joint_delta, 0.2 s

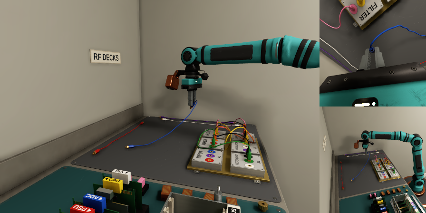R joints 20 11 80 0 90 3, 725 -241 162, -2 0 -100, 38 92 0, 12. Base. Camera 520 740 342, 35 -92 -19, -93 -35 -1

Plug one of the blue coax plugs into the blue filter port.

R484477544481590392488
